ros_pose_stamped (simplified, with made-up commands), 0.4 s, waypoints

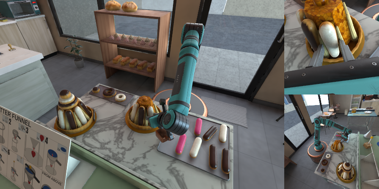R 656 -40 864, -47 -65 -60, -81 58 0, 42. Camera 1161 155 1444, -70 -35 -62, -44 90 0
pose: {position: {x: 0.6565, y: -0.0398, z: 0.8636}, orientation: {x: 0.409, y: -0.795, z: 0.204, w: 0.398}}
gripper: {position: 0.0416}

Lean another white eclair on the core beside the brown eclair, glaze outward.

pose: {position: {x: 0.6612, y: -0.0323, z: 0.8705}, orientation: {x: 0.409, y: -0.796, z: 0.204, w: 0.397}}
